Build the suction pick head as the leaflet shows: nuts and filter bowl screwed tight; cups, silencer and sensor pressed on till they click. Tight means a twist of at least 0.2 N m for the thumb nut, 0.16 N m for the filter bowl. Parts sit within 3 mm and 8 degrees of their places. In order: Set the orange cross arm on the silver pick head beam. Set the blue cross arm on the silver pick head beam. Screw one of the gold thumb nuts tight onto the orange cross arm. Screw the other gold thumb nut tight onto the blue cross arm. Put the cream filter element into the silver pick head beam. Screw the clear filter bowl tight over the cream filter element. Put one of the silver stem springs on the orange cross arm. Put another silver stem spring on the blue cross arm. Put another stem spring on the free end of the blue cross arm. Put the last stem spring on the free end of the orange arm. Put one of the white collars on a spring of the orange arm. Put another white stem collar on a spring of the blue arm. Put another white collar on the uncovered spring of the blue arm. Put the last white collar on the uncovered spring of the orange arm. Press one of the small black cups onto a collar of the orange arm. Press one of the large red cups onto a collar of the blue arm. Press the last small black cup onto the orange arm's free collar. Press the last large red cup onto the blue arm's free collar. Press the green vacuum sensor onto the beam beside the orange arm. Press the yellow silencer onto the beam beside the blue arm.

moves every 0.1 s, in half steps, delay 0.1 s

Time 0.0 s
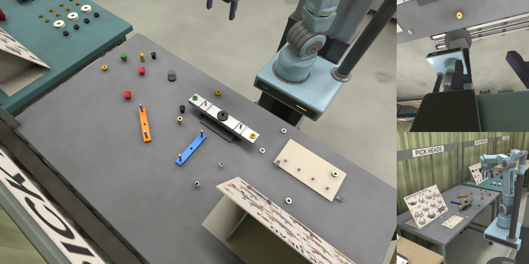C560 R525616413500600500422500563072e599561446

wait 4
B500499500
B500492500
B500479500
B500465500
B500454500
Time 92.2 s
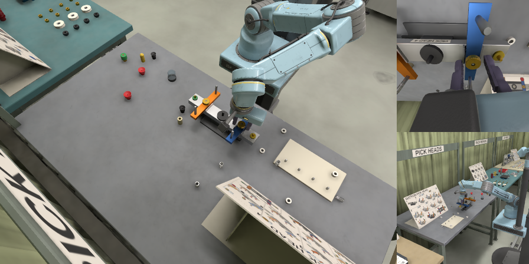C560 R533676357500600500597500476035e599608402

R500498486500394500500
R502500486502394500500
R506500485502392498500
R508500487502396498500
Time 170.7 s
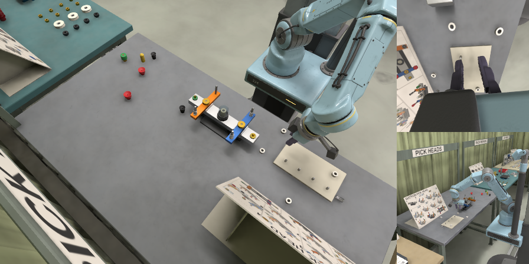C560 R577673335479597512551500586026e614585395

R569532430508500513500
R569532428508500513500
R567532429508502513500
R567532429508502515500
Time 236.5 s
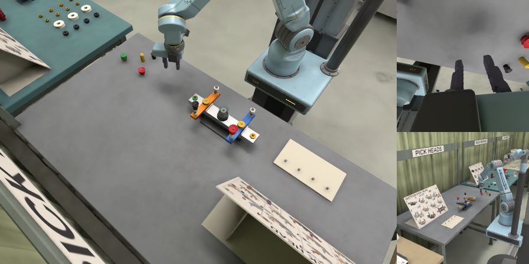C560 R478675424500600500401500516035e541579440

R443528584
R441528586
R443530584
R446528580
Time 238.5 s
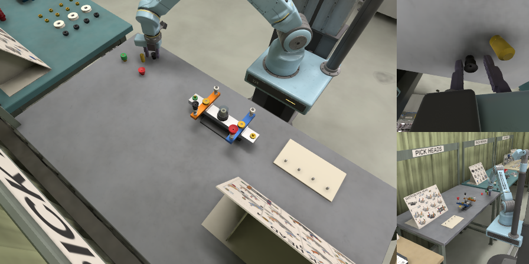C560 R456693454500600500401500516035e521594453

hold
hold
hold
hold
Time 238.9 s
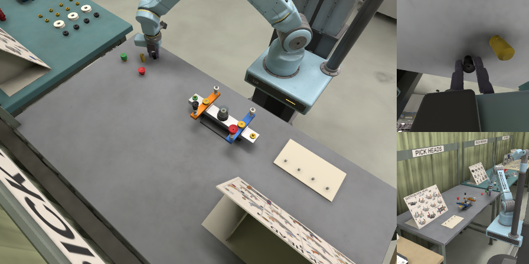C560 R456693454500600500401500516019e521594453

hold
hold
R505482495
R514466486
R534458465
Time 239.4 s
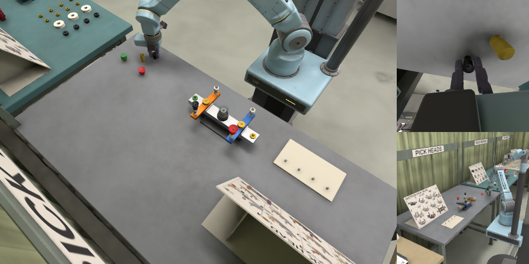C560 R456690454500600500401500516018e523591452

R553462447
R564464435
R568466433
R568468433
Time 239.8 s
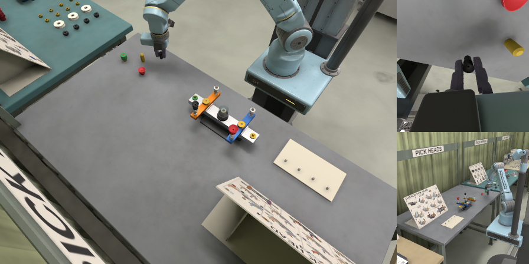C560 R468682442500600500401500516018e535582447

R570468432
R568468433
R568468431
R568468431
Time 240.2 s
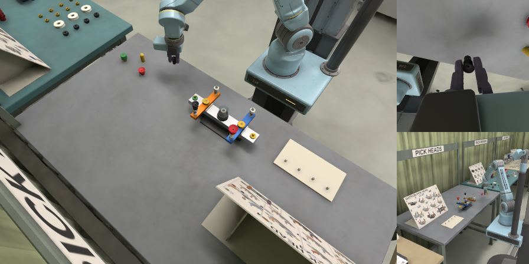C560 R483675427499600500401499516018e548574441

R568468433
R570468432
R568468433
R568468431
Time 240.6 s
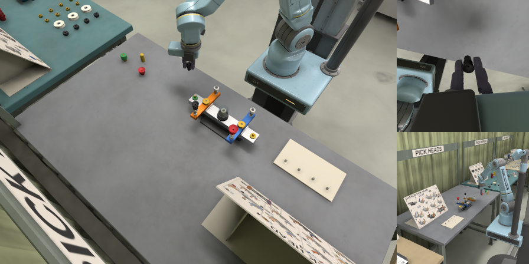C560 R499668412500600500401500516018e560569439

R568468431
R568472433
R566478435
R550488449
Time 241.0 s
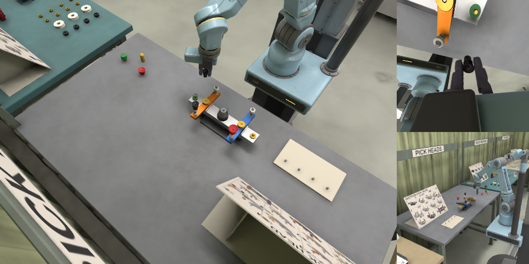C560 R514662398500600500401500516018e569566437

R534498465
R518502482
hold
hold
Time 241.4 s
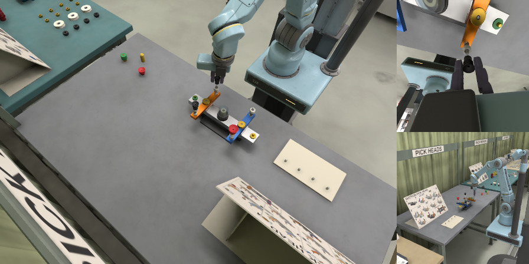C560 R520661391500600500401500516019e571566436

R498500500500500500497
R500500500500500500506
R500506498
R498512498
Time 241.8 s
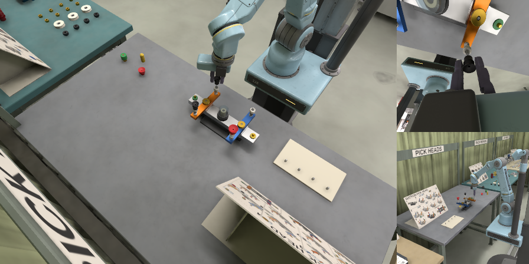C560 R520661391500600500401500516021e571566436

R498514498
R500514500
R500514500
R500512500
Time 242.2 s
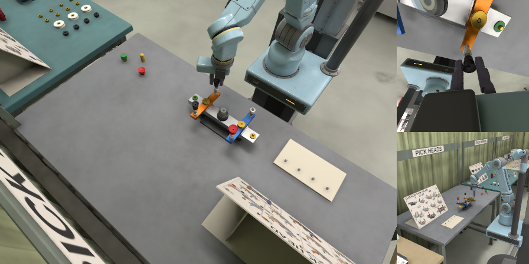C560 R520664391500600500401500516021e569567435

R500506500
hold
hold
R500502500500500500504
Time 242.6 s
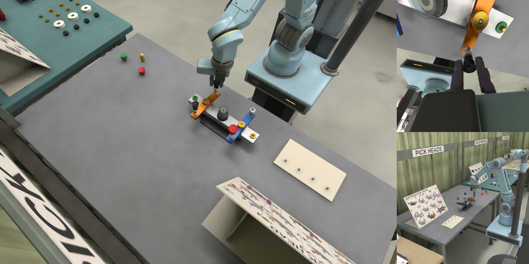C560 R520665391500600500401500516021e569567435

hold
R500500500
R500498500500500500490
hold
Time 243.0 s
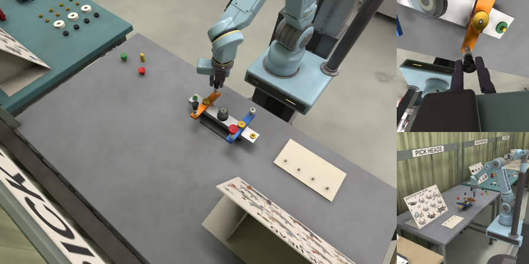C560 R520666391500600500401500516021e569567435

R500504500
R500510500
R500516500
R500518500
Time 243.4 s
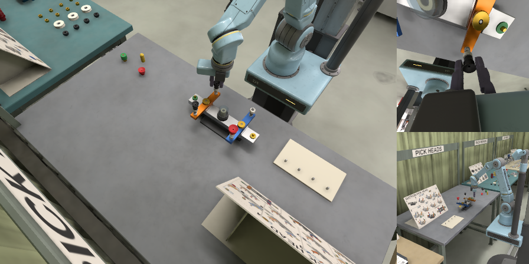C560 R520666391500600500401500516021e569567434

R500520500
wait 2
R498512500
R498506500
R498500500
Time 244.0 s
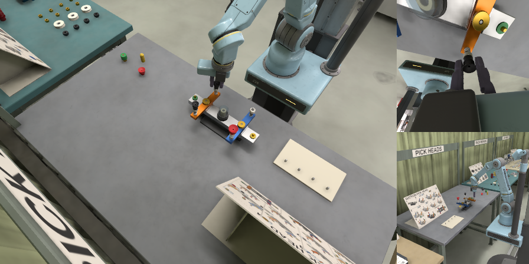C560 R520667391499600500401499516021e569567434

R498496500
R498494500
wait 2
R500494500500500500512
R502494500
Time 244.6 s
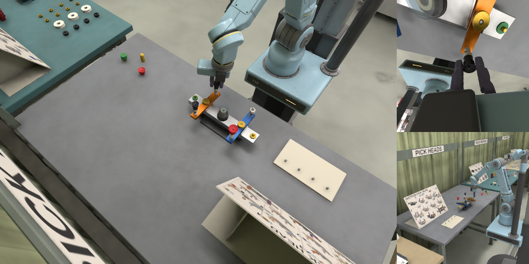C560 R520666391500600500401500516021e569567434

R502496500
hold
hold
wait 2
R500478500
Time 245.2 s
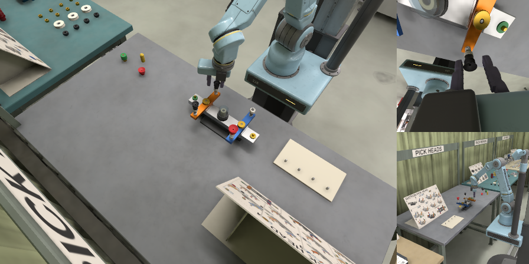C560 R520666391500600500401500516033e569567435

R498456500
R487448508
R472460516
R447490529
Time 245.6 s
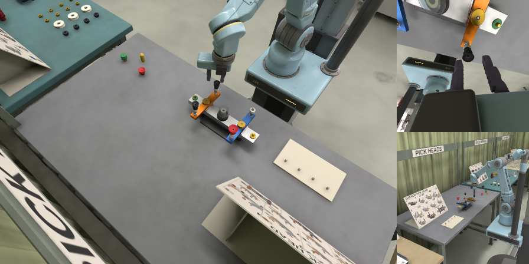C560 R518657392499600500401499516033e572566438

R427518540500500498508
R415536545
R415540547500500500507
R416540549
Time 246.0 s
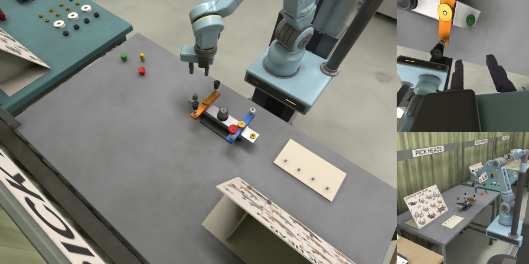C560 R503661400500600500401500516042e560570436

R414538550
R414538550
R413540548
R413540548
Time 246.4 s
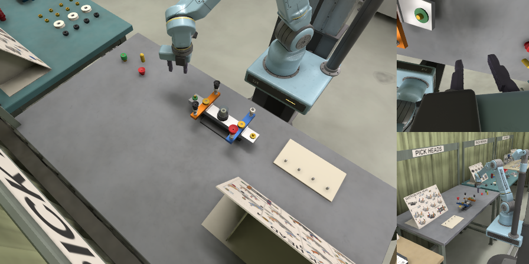C560 R483670411500600500401500516042e545577436

R415538547
R415538547
R415540547e434552507
R415540547
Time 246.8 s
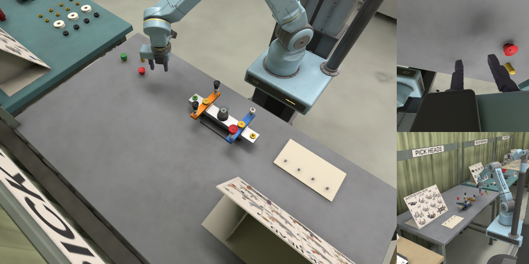C560 R464678421500600500401500516042e530587438

R419536545
R436528535
R457520524
R477510511
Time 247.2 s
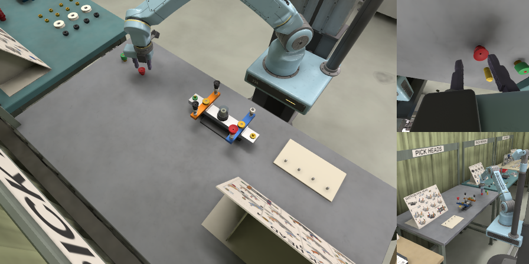C560 R449685430500600500401500516042e519598441

hold
hold
hold
R502516500
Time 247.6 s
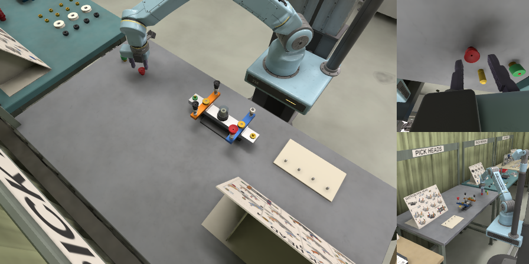C560 R447686431500600500401500516042e519599441

R502532498
R500534498
R498524500
R498512502
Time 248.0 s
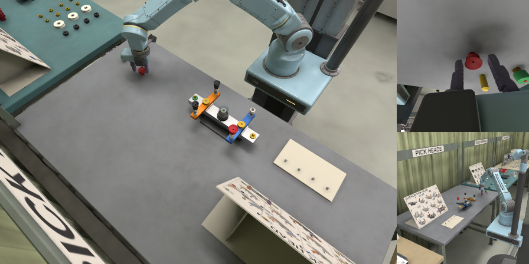C560 R447692431500600500401500516042e517601441

hold
hold
R500500500500500500479
hold
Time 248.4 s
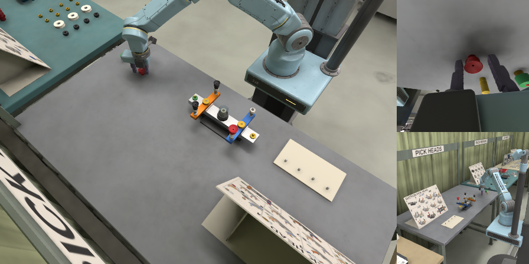C560 R447693431500600500401500516041e516601441

hold
hold
hold
hold
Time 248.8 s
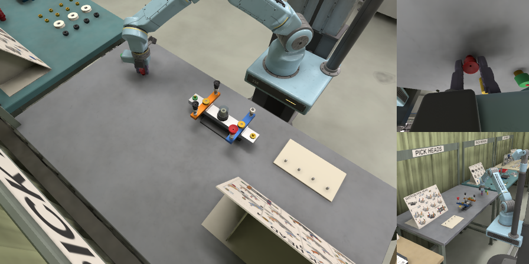C560 R447693431500600500401500516024e516601441

hold
hold
R509480495
R522460487
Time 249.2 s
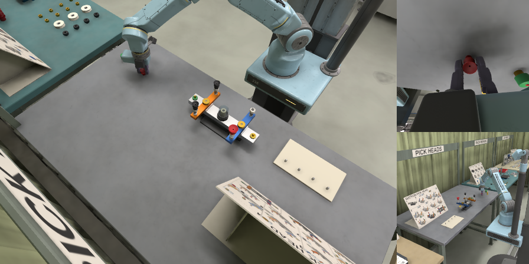C560 R447691430500600500401500516023e517600441

R546450470
R571454454
R584454449
R586454448
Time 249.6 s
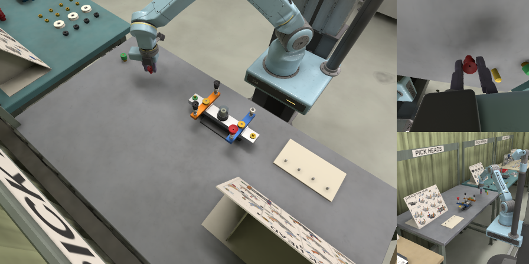C560 R461681422500600500401500516023e529589437

R586454446
R584454447
R584456447
R586456446
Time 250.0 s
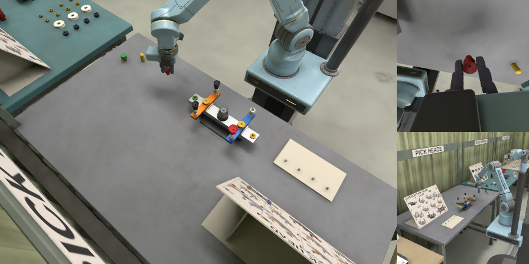C560 R480671411500600500401500516023e545578435

R586454446
R586454446
R586456446
R586456446
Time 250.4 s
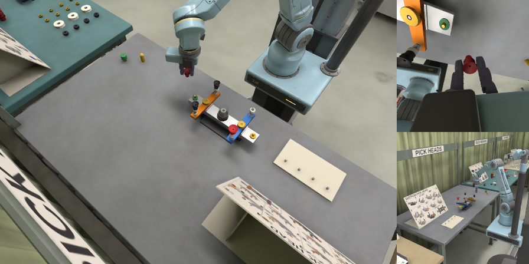C560 R499661399500600500401500516023e560570435

R587462444
R589472444
R589488444
R593502441
